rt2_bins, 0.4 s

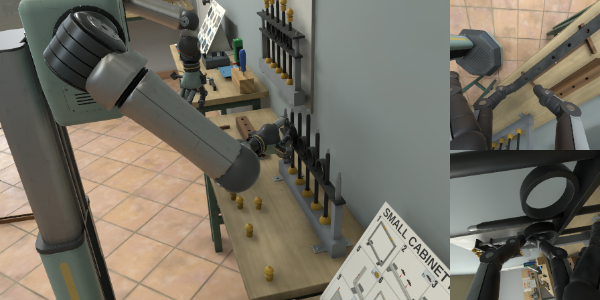R 570 150 1017, 82 57 -8, -10 0 -99, 0, tips 0 -6 144, 23 103 128, 0 8 145, -23 100 131. L 321 465 1000, 0 1 -100, 71 71 0, 27, tips 0 24 145, 23 -102 129, 0 -22 147, -23 -102 129. Base. Camera 178 -1009 1618, 14 87 -48, 98 -20 -8

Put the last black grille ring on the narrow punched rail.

0 136 128 126 128 128 128 255 128 128 128 128 128 128 128 128 128 128 128 128 128 128 128 128 128 128 199 128 128 128 128 128 128 128 128 128 128 128 128 128 128 128
